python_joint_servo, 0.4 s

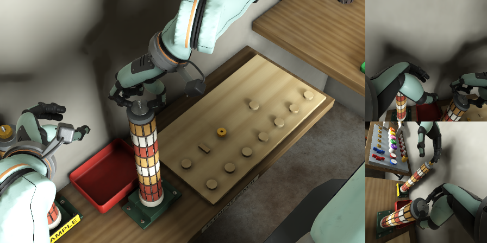R joints 110 39 -91 108 86 -60 80, 454 63 322, 0 0 -100, 76 64 0, 14, tips 13 20 91, 14 56 92, 6 37 53. L joints 27 45 4 126 91 -86 91, 469 182 380, 8 -81 -57, -100 -9 -1, 40, tips 13 -13 104, 18 -65 105, 4 -66 105. Torso joints 267. Base. Camera 32 378 949, 44 -43 -79, -71 -70 -2
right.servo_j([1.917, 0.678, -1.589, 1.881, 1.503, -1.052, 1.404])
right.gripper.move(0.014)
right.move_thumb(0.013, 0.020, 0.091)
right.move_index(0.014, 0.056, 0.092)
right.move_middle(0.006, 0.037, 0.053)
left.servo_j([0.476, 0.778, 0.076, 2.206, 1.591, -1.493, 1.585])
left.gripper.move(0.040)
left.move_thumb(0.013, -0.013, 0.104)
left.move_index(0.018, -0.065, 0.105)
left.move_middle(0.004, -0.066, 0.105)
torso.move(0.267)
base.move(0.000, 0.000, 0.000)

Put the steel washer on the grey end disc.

right.servo_j([1.905, 0.675, -1.593, 1.883, 1.484, -1.048, 1.412])
right.gripper.move(0.000)
right.move_thumb(0.013, 0.024, 0.089)
right.move_index(0.015, 0.047, 0.088)
right.move_middle(0.006, 0.037, 0.052)
left.move_thumb(0.012, -0.013, 0.104)
